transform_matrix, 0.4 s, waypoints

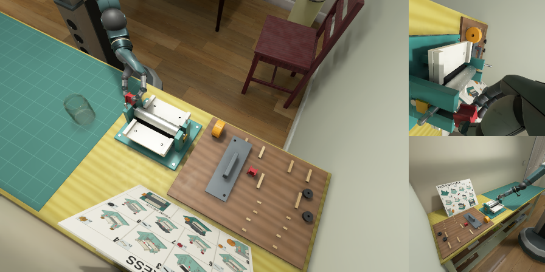R 582 -483 158, 11 -83 -55, 99 12 3, 23, tips 23 34 124, 23 73 127, 4 73 125. Base. Camera 971 -805 790, -14 44 -89, 88 46 9
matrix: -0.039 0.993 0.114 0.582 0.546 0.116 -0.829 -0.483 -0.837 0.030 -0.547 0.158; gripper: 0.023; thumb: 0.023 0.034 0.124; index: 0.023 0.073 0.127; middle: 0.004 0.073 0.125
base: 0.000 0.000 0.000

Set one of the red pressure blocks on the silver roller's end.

matrix: -0.034 0.994 0.109 0.584 0.550 0.109 -0.828 -0.487 -0.835 0.032 -0.550 0.132; gripper: 0.008; thumb: 0.023 0.039 0.123; index: 0.023 0.067 0.126
